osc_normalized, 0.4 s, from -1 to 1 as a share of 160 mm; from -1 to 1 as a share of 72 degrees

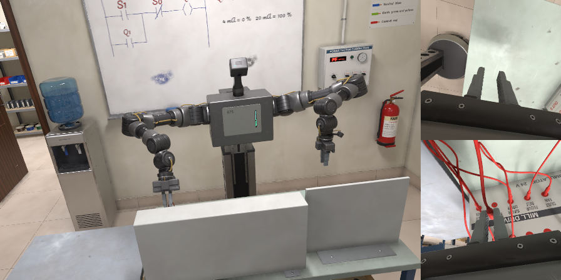R 619 -418 202, 57 -1 -82, 2 100 0, 11. L 400 360 211, 0 0 -100, 100 0 0, 24. Base. Camera 1724 -261 960, -92 4 -39, 8 99 -9

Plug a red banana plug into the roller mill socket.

[0.344, 0.004, -0.458, -0.002, -0.029, -0.001, 1.00, 0.000, 0.000, 0.000, 0.000, 0.000, 0.000, 0.56, 0.000, 0.000, 0.000]
